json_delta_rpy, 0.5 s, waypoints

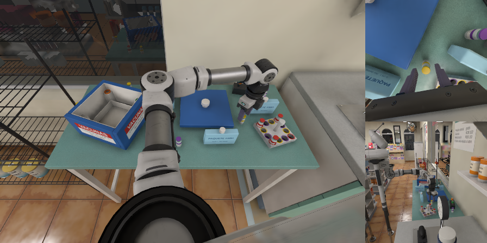R 613 -410 57, -1 0 -100, 40 -92 0, 44. Base. Head -16 52. Camera 242 -20 599, 59 -17 -79, -27 -96 0

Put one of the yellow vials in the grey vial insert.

{"arm": {"position": {"x": -0.2, "y": 0.1, "z": -11.4}, "grip": 0.11}}
